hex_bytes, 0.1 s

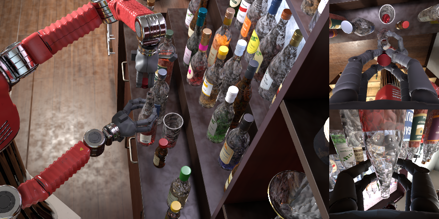R 65 1125 838, 74 4 67, -67 0 74, 47, tips 18 -31 146, 18 31 146, -18 23 145, -18 -23 145. L 40 978 840, 0 100 0, 1 0 -100, 6, tips 20 11 145, 18 -12 145, -18 -4 143, -18 6 144. Camera 2188, 9 80 60, 99 -11 0

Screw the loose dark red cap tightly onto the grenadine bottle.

800800800800800800BEE800800800800800800800800800800800800800800800800800800FFF8008017F48008007F3800800800800800800
